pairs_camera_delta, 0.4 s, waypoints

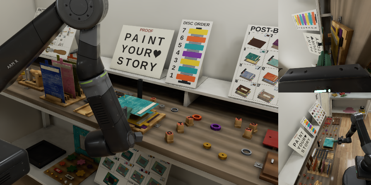R -39 69 917, 32 -35 88, -2 93 37, 1. Base. Camera 462, 2 -93 -37

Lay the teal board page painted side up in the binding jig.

position x=-1 y=+14 z=+6 rotation rx=-2.5 ry=-0.1 rz=+0.8 grip=-1 | base forward=+0 left=+0 turn_left=+0.0
